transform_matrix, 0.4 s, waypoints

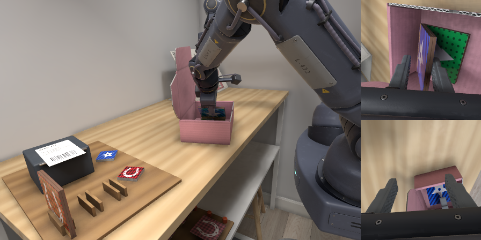R 529 -269 221, -3 20 -98, -100 2 3, 70. L 462 -59 78, 11 -66 -74, -13 73 -67, 30. Base. Camera 227 693 303, 42 -85 -33, -91 -42 -6
right matrix: -0.022 -0.999 -0.031 0.529 -0.979 0.015 0.203 -0.269 -0.202 0.034 -0.979 0.221; gripper: 0.070
left matrix: -0.986 -0.125 0.111 0.462 -0.167 0.734 -0.658 -0.059 0.001 -0.667 -0.745 0.078; gripper: 0.030
base: 0.000 0.000 0.000

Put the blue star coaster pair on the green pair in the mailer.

right matrix: -0.022 -0.999 -0.031 0.529 -0.979 0.015 0.203 -0.269 -0.202 0.035 -0.979 0.221
left matrix: -0.986 -0.142 0.087 0.457 -0.166 0.836 -0.523 -0.026 0.002 -0.530 -0.848 0.033
